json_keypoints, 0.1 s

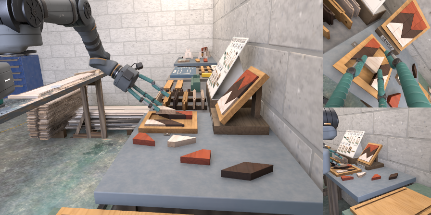R 604 365 84, 74 -29 -60, 56 -21 80, 65. Base. Camera 385 -559 338, 22 93 -28, 97 -25 -4
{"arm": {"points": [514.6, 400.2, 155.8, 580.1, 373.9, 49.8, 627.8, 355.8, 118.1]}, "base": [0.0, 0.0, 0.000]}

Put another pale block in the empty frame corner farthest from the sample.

{"arm": {"points": [502.3, 430.6, 151.5, 569.2, 404.7, 47.0, 614.9, 386.8, 112.9]}, "base": [0.0, 0.1, 0.000]}
